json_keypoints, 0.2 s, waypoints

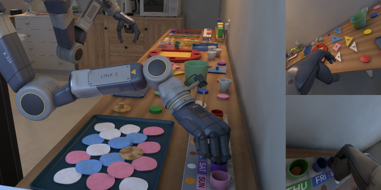R 663 -265 32, 23 -19 -95, 73 -61 30, 0, tips 21 44 80, 17 48 125, 6 44 75, -10 40 66, -22 39 60. L 261 552 142, 0 0 -100, -94 -34 0, 45, tips 16 -17 124, 24 -77 126, 6 -77 125, -10 -41 66, -21 -39 59. Base. Camera 621 -814 384, -19 92 -35, 98 21 -1
{"right": {"points": [634.9, -242.3, 146.0, 655.5, -258.9, 28.5, 670.1, -271.2, 34.5], "thumb": [21.0, 44.0, 80.2], "index": [17.1, 48.1, 124.6], "middle": [5.8, 43.9, 74.8], "ring": [-10.2, 40.2, 66.0], "little": [-22.3, 38.6, 59.7]}, "left": {"points": [260.3, 552.5, 261.9, 230.2, 541.4, 141.8, 290.9, 563.6, 142.0], "thumb": [15.5, -17.0, 124.3], "index": [24.0, -76.8, 125.7], "middle": [6.2, -76.6, 125.2], "ring": [-9.8, -40.6, 65.7], "little": [-21.3, -39.0, 59.2]}, "base": [0.0, 0.0, 0.000]}

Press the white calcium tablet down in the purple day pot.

{"right": {"points": [634.4, -242.0, 149.6, 654.4, -258.5, 32.0, 669.1, -270.8, 37.9], "thumb": [20.8, 44.4, 80.4], "index": [17.0, 47.6, 124.6], "middle": [5.8, 43.6, 74.9], "ring": [-10.1, 40.1, 66.5], "little": [-22.4, 38.6, 59.7]}, "left": {"points": [260.3, 552.4, 262.1, 230.2, 541.3, 142.0, 290.8, 563.5, 142.1], "thumb": [15.6, -17.3, 124.3], "ring": [-9.9, -40.6, 65.0], "little": [-21.0, -38.9, 58.6]}, "base": [-0.1, 0.2, 0.000]}
